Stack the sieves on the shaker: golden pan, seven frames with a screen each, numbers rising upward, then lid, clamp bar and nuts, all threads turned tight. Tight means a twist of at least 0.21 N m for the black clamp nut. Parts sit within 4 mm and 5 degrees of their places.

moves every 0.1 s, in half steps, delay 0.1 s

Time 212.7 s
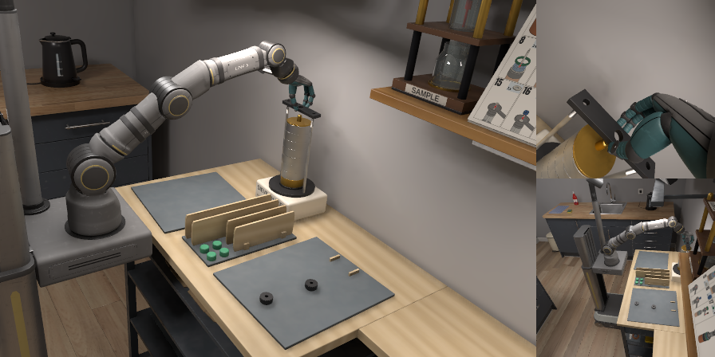C526 R540617624514599508581483556022t512519605i520554605m505554605e453599561

R499502498498504504500
R500504500
R502506499498502504500
R502506499
R502510499
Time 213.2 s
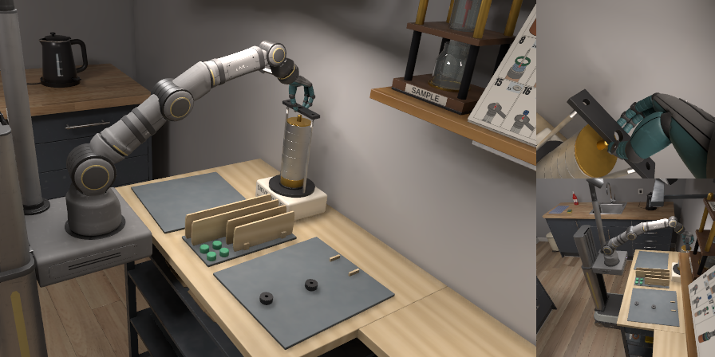C526 R540618624513599507582486555022t512519605i520554605m505554605e453601562

R502512499500500503500
R502512499498500504500
hold
R500504500
hold
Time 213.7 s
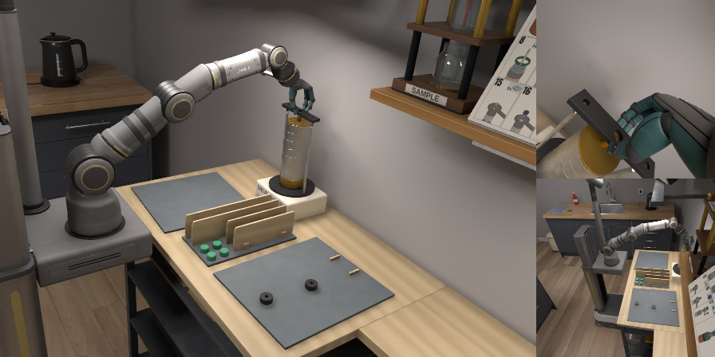C526 R540620624510599506583488555022t512519605i520554605m505554605e454602562

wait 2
R500502497
R502506499498502501500
R502510499
R500514500497502503500
R500518500497500503500
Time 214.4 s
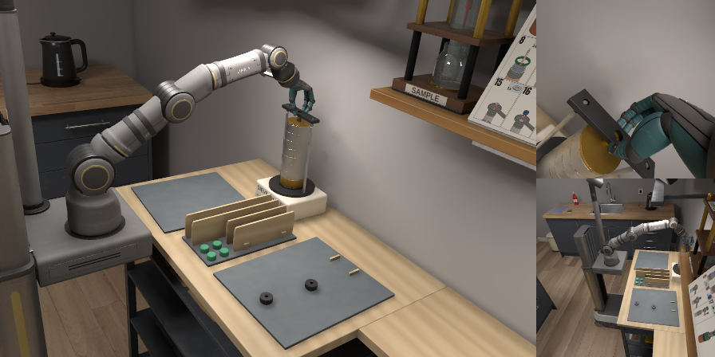C526 R540621624510599505583489554022t512519605i520554605m505554605e454602563

R500518500497500503500
R500518500497500503500
R502516499
R502512499500500503500
R502510499500500503500
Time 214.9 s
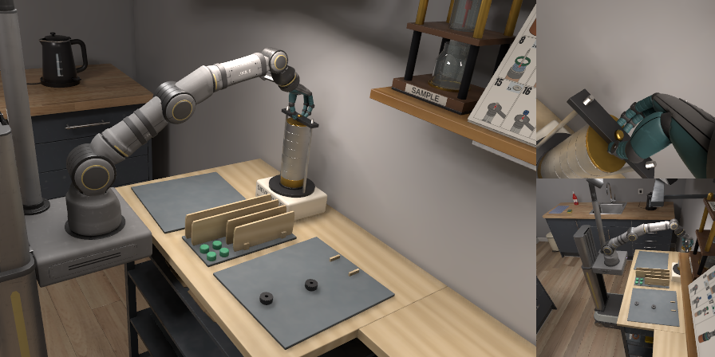C526 R540625624508600503583491554022t512519605i520554605m505554605e454603563

hold
hold
hold
R500502500497500500500
R500500500
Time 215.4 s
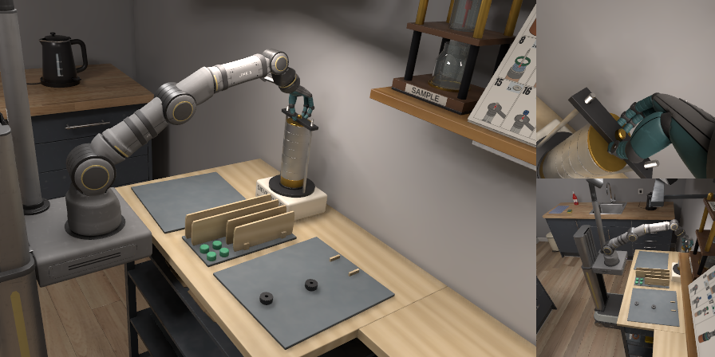C526 R540626624507600503583492554022t512519605i520554605m505554605e455603563

R501498502496500498500
R501498502497500497500
R501500502496500495500
R500500500496500495500
R500502500496500498500
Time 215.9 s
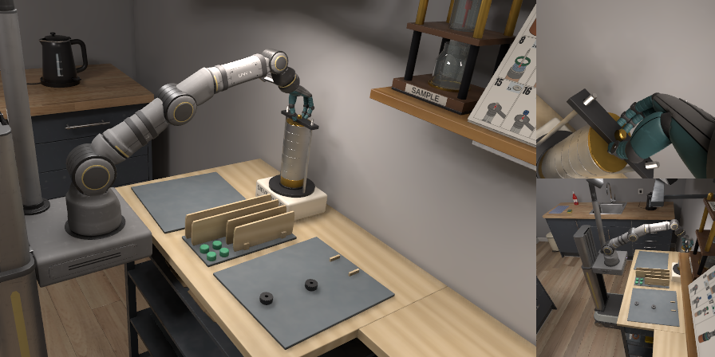C526 R540626625509600501583492555022t512519605i520554605m505554605e455604564

R500502497496500498500
hold
hold
hold
hold
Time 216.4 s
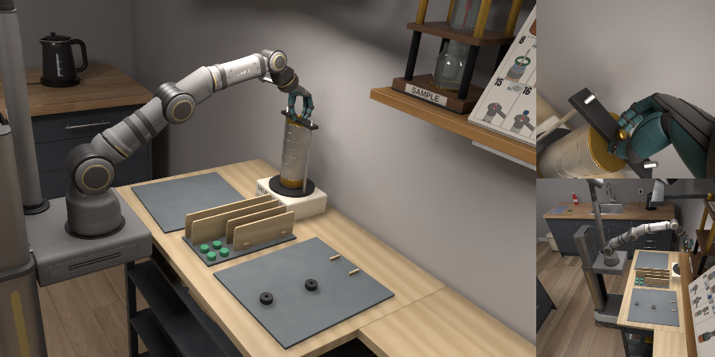C526 R540626624510599499583492555022t512519605i520554605m505554605e454604564

Rt502514497i499493498m500492497
R502500499t499500500i500499500m500499500
Rt500499500i500501500m500501500
Rt500499500i500502500m500502500
Rt500499500i500502500
Rt500497500i500502500m500502500
R500494500502500499500t500492500i500508500m500510499
R500486500503500495500t500488499i500511500m500513499
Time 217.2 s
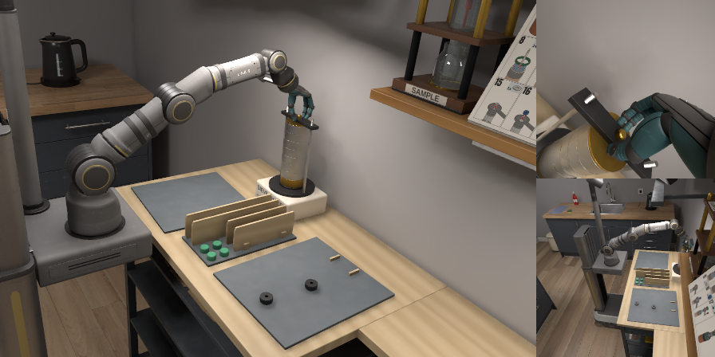C526 R540626624510599498583493555027t512517605i520557605m505557606e454604564

R499472498507500489500t501489499m500510499
R499460496510500487500t501497500i500505500m500504500
R496460485t500502500
R490466469505502493500
R477480438503504497500
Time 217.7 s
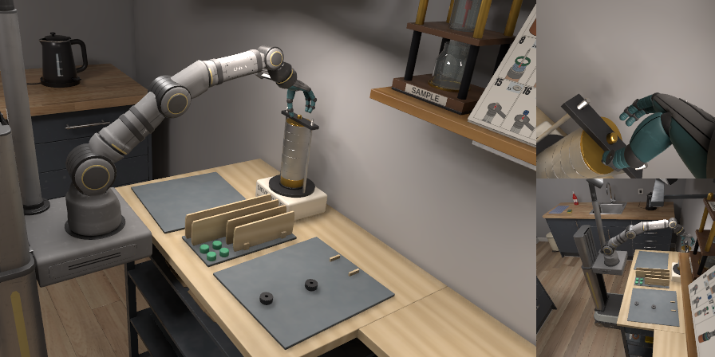C526 R540621624516599502583485554048t513507604i520568605m506569605e451598561

R465498406503506500500
R463520382503508500500
R465540372501508502500
R474558370501510502500
R479568373500510503500
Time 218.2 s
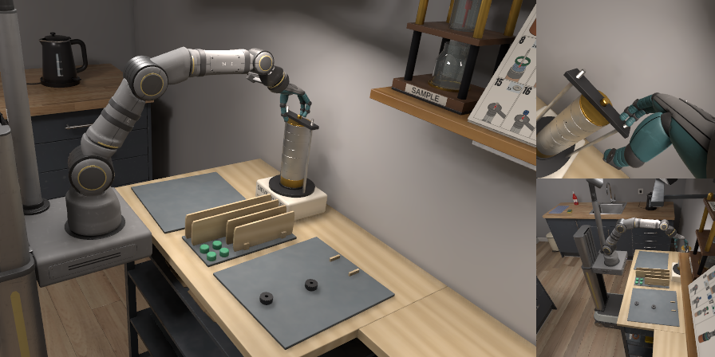C526 R534621606518598504584483551047t513509604i520568605m506569605e438583548

R485574374501510502500
R486574375501510502500
R486574375501510502500
R488574377501510502500
R488574377500510503500
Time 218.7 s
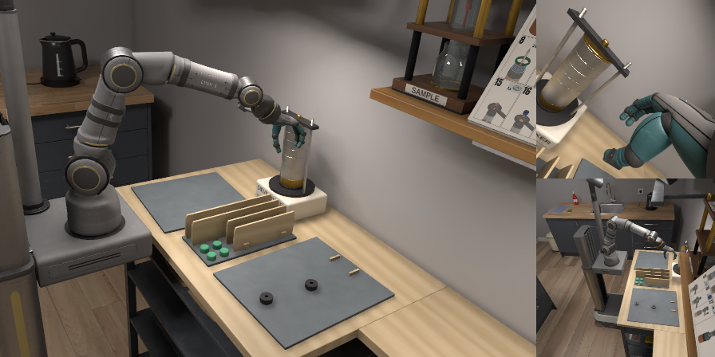C526 R530636580518598504588482544047t513509604i520568605m506569605e428578539

R488574377501510502500
R488574377501510502500
R486574375501510502500
R486574375501508502500
R488574377500508500500
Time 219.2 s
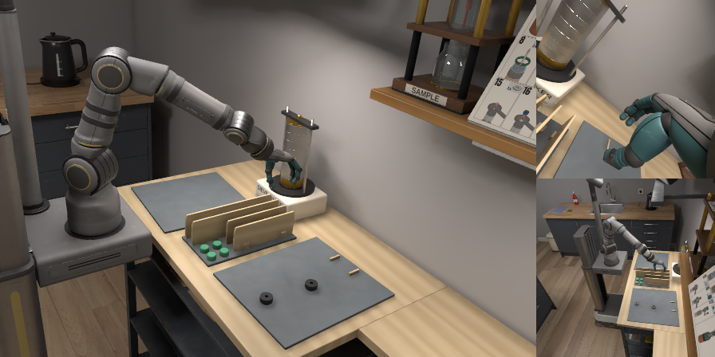C526 R527651555517598504591483538047t513509604i520568605m506569605e426577533

R488574377500508500500
R488574377500510500500
R488574377501510502500
R488574377503510500500e521528422
R489574378502510499500
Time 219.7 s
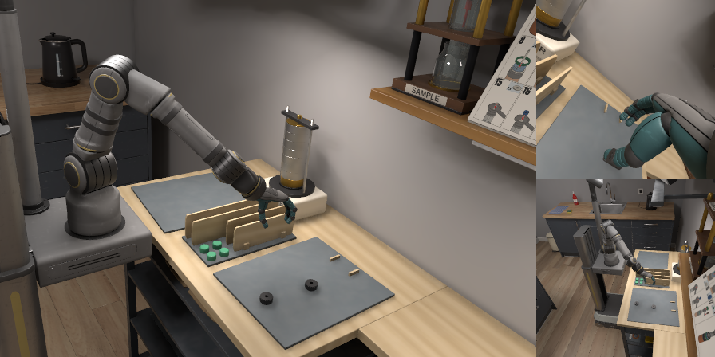C526 R525667529517598504593483531047t513509604i520568605m506569605e430580522

R487574380502510499500
R488578384500508500500
R487580395500508500500
R492572423
R494556453500504500500
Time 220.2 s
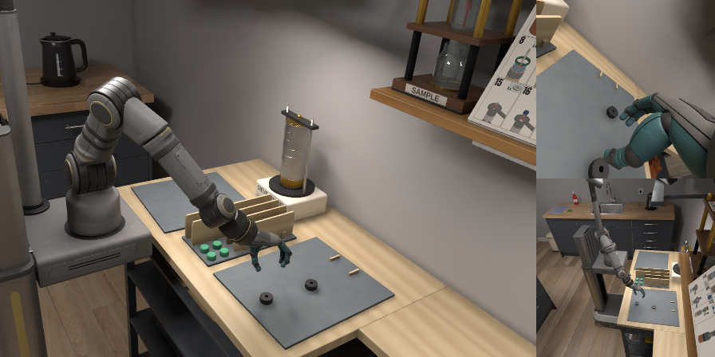C526 R522683504517598504595482525047t513509604i520568605m506569605e434588505

R499534480
hold
hold
hold
R500500500
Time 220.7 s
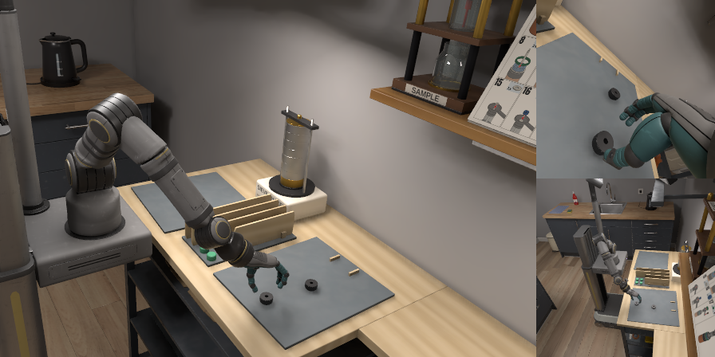C526 R521690498518598504596482523047t513509604i520568605m506569605e435593499

hold
R501504502t500506501i500495500m500495500
R500512503
R501522504t500505500i500495500m500495500
R500534503t500504500i500495500m500495500
R501540502t500504500i500494500m500495500
R500538500t500504500i500494500m500495500
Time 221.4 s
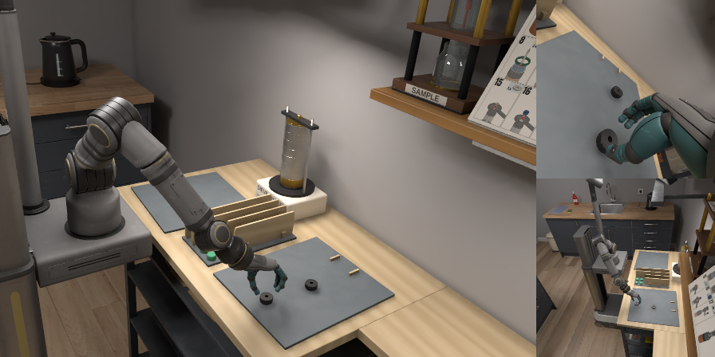C526 R521694498518598504596482523034t513515605i520562606m505562605e436595497

R500528500t500505500i500494500m500495500
Rt500505500i500494500m500495500
Rt500503499i500497499m500498499
Rt501512497i499494498m500495498
Rt502519494i498491497m500491496
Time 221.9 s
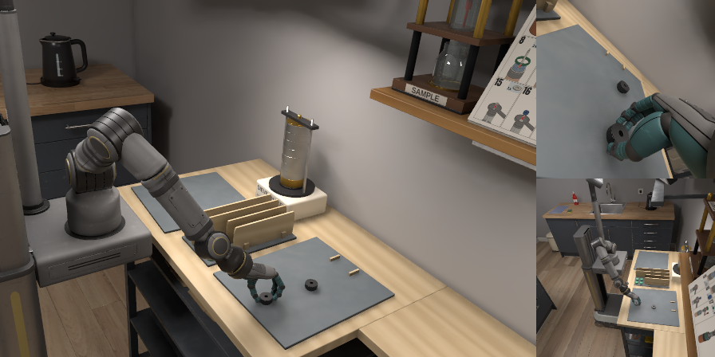C526 R521699498518598504596482523027t513518605i521557606m505558606e437599493

Rt502521494i498490497m499490496
R501492502i498489497m499489496
R503478503
R506454519
R512432545500498500500
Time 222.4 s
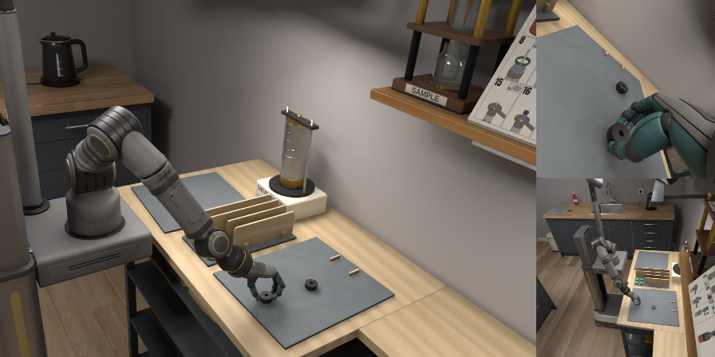C526 R521697498518598504596482523025t513520604i520556605m505557605e437598494

R518416574500496500500
R525410594500496500500
R525410607500496500500
R527412613500496500500
R526414614500494500500
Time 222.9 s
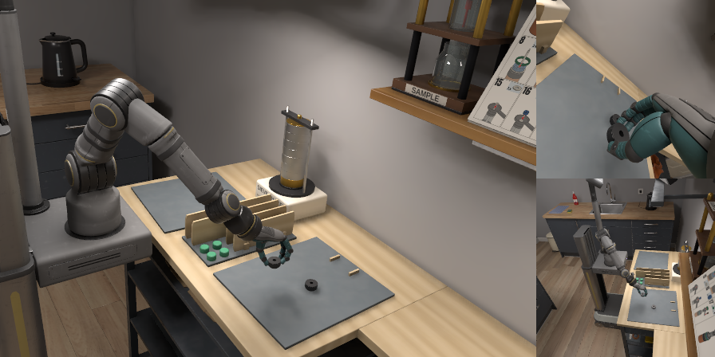C526 R525680514517598504595482525025t513519604i520556605m505557605e435587507

R529414615
R529412615502494499500
R529412615
R527412616500496500500
R527412616500496500500
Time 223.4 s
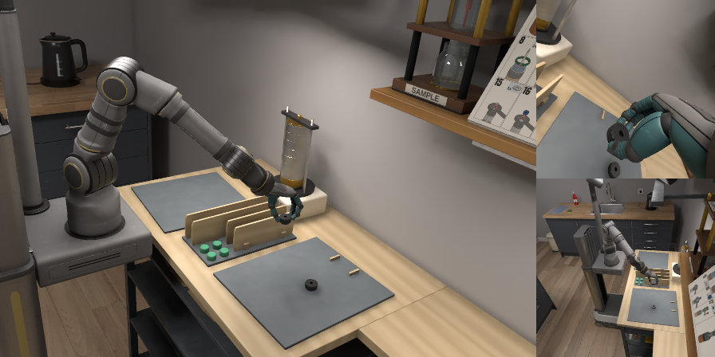C526 R531662538518598505594482529025t513519604i520556605m505557605e433580525

R527412616
R529412615502496499500
R527414616
R527414616500496500500t501521494m500491497
R527414616500496500500
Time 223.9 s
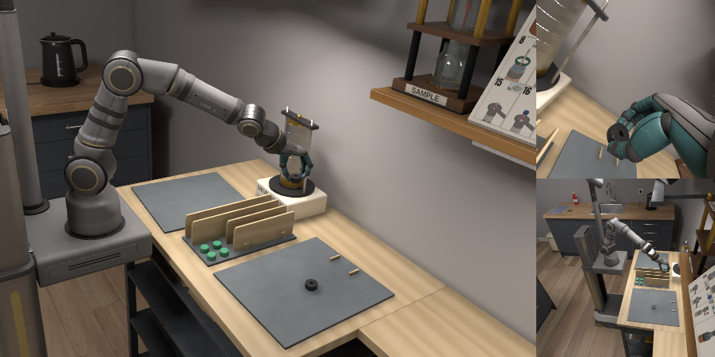C526 R537644562518598506593482532025t513519604i520556605m505557605e431579536

R529414615500496500500
R529414615500496500500
R529416615500496500500
R527416616502494499500
R527416616
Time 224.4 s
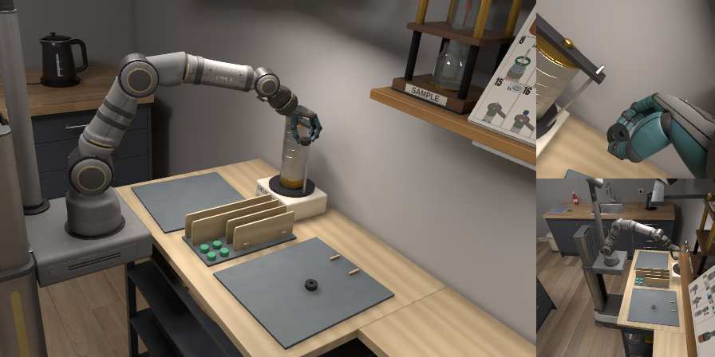C526 R542626586517598506592482535025t512520604i520556605m505557605e437582545

R529426615502496499500
R527444613502496499500
R523470593502496499500
R515498561
R507510530
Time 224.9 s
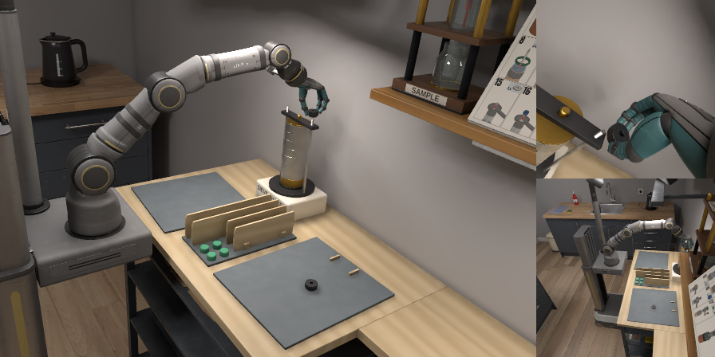C526 R548615608516598507591482538025t512520604i520556605m505557605e450594557

R502510512
hold
hold
hold
R502502499
R502506499
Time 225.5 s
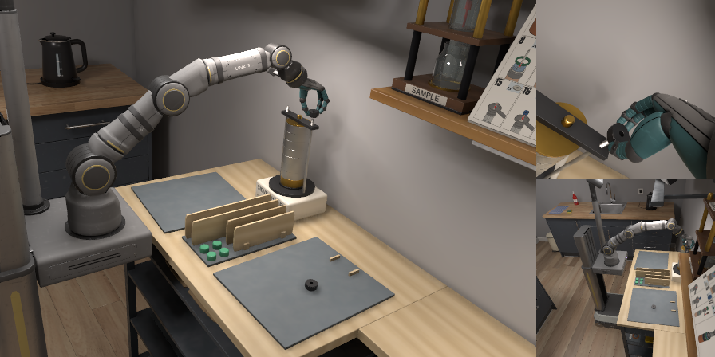C526 R548616611517598507591481538025t512520604i520556605m505557605e451597560

R502512499
R502516499
R500518500
R500520500
R500522500
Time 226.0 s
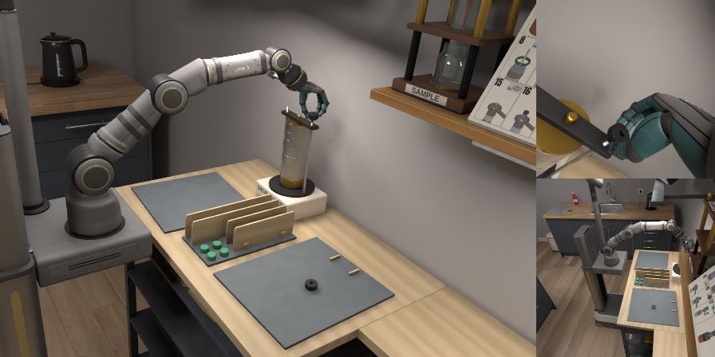C526 R548619611517598507591481538025t512520604i520556605m505557605e451596559

R502518499
hold
hold
hold
hold
R503502500500508500500
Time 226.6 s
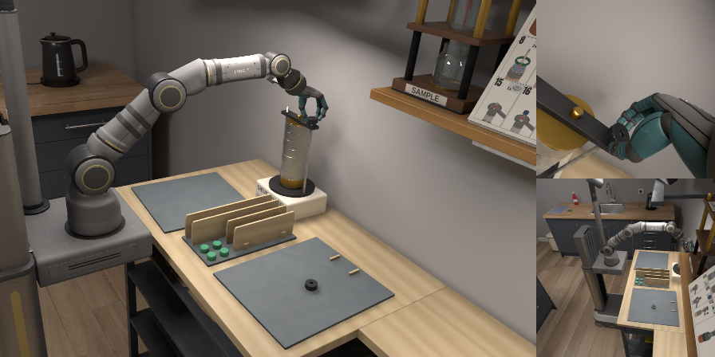C526 R548622611517598507591482538025t512520604i520556605m505557605e450595559

R503500500500516500500
R503500500500526500500
R503500500500530500500
R503500500500534500500
R503500500500536500500
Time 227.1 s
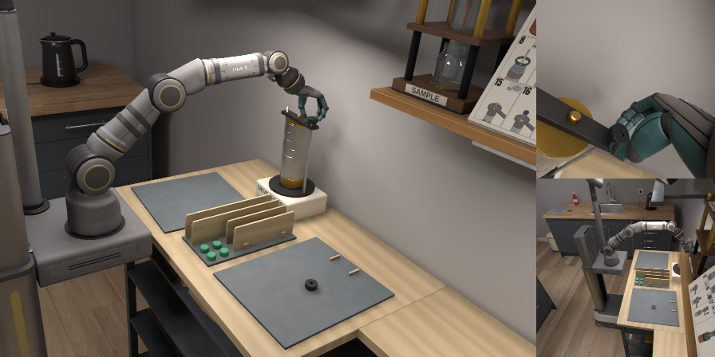C526 R548622611517598505595482525025t511520604i520556605m505557605e449596562

R503500500499538498500
R503500500499536498500
R503500500500534497500
R502500499502530499500
R502500499500522500500
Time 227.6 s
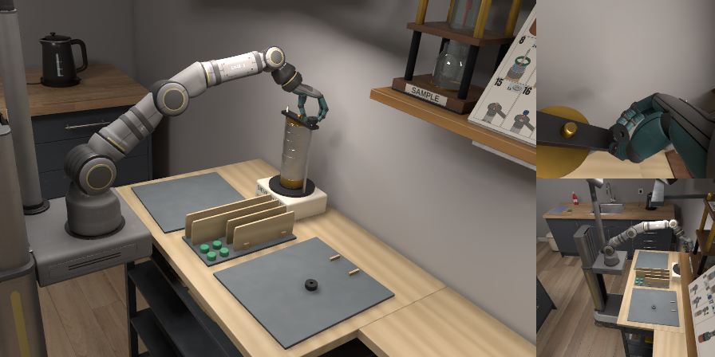C526 R548622611518598500598482500025t511520604i520556605m505557605e450601567

R502500499500512500500
hold
Rt505520494i498489496m500490496
hold
hold
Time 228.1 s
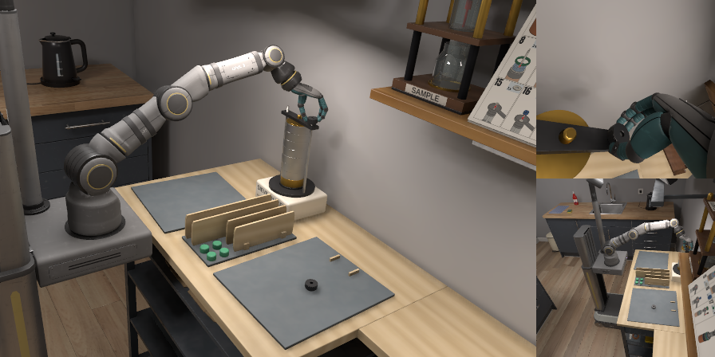C526 R548622611518598499598482493024t511520604i520556605m505558605e452605569

R502500499t502511498i499494499m500495499
Rt499500500i500500501m500500501
Rt499499500i500501500m500501500
Rt499499500i500501500m500501500
Rt500498499i500502499m500502499
Rt500498500i500503500m500503500
Rt500495500i500506500m500505500
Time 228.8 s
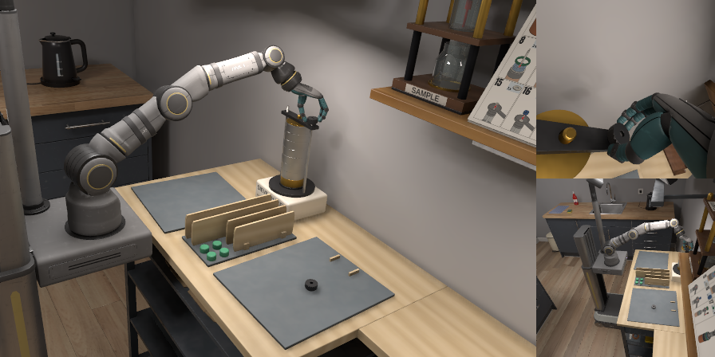C526 R548622611518598499598482493030t511517604i520559605m505560605e452605569

Rt501497500
Rt501499500
hold
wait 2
R502498499504500499500m501500499
R500500497512500495500t501500500
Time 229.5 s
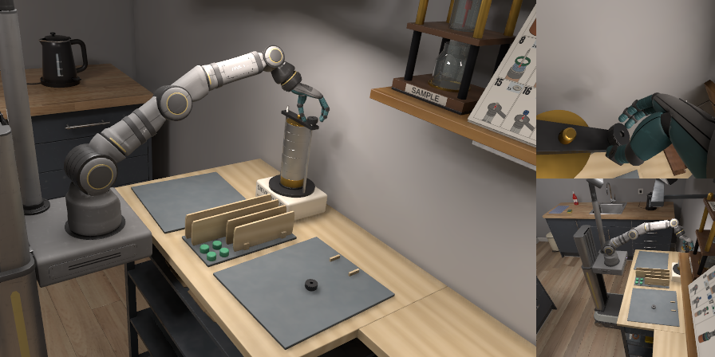C526 R549622611518598499598482493038t512514604i520564606m505565606e452605569

R498500494519498492500
R496500493523498491500
R496500493518486490500
R499500496506464492500
R500502497489434491500
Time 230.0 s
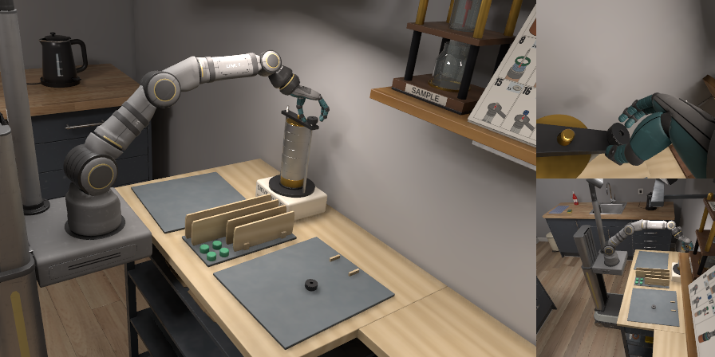C526 R548622611523597511597477495038t513514604i520564606m506564605e445596566

R502502499478404490500
R502500499471384485500
R502496499469372482500
R502492499472378482500
R502492499476390484500
